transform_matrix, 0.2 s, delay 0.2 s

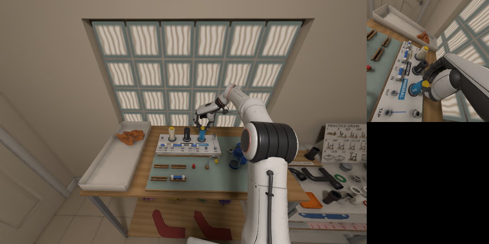R 718 175 170, 4 -1 -100, 18 98 0, 22, tips 22 44 177, 34 87 178, 8 87 178, -14 61 79, -31 59 72. Base. Camera 28 174 697, 80 16 -58, 19 -98 0
matrix: -0.983 0.181 0.038 0.718 0.181 0.983 -0.005 0.175 -0.038 0.002 -0.999 0.170; gripper: 0.022; thumb: 0.022 0.044 0.177; index: 0.034 0.087 0.178; middle: 0.008 0.087 0.178; ring: -0.014 0.061 0.079; little: -0.031 0.059 0.072
base: 0.000 0.000 0.000

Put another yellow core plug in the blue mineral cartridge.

matrix: -0.983 0.181 0.037 0.719 0.181 0.983 -0.006 0.175 -0.037 0.001 -0.999 0.171; gripper: 0.033; thumb: 0.022 0.039 0.177; index: 0.034 0.093 0.178; middle: 0.008 0.094 0.178; ring: -0.014 0.059 0.084; little: -0.031 0.057 0.076
